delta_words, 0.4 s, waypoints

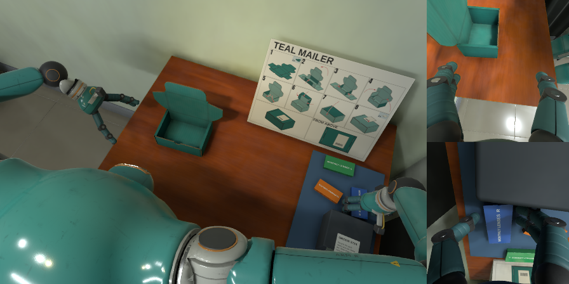R 437 870 217, 1 100 8, -98 -1 21, 63, tips 0 -41 145, 12 39 146, -12 39 146. L -302 781 490, 68 70 -23, -31 -1 -95, 126, tips 0 77 144, 12 -77 145, -12 -76 145. Base. Camera 1644, -1 89 46, 100 1 0

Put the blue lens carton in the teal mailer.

R down 8 near 1 tipaway 0 close 3t500504500i500498503m500497501 L right 2 up 2 away 1 tipaway 0t500501499i500499499m500499500
